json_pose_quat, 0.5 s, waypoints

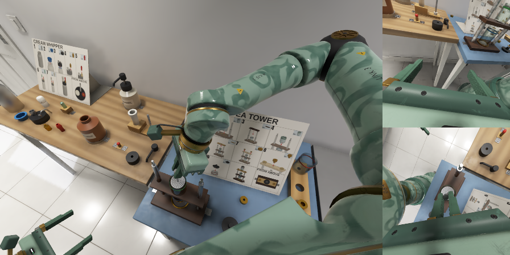R 310 -73 253, 3 34 -94, 99 -11 0, 12. L 349 266 56, 44 -79 -42, -86 -50 5, 110. Base. Head -23 49. Camera 116 -30 658, 60 -26 -76, -39 -92 0
{"right": {"position": [0.310, -0.073, 0.253], "rotation": [0.117, -0.733, -0.658, -0.128], "gripper": 0.012}, "left": {"position": [0.349, 0.266, 0.056], "rotation": [0.285, 0.737, -0.411, 0.455], "gripper": 0.110}, "base": [0.000, 0.000, 0.000], "head": [-0.404, 0.860]}

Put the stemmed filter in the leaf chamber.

{"right": {"position": [0.311, -0.073, 0.220], "gripper": 0.000}}
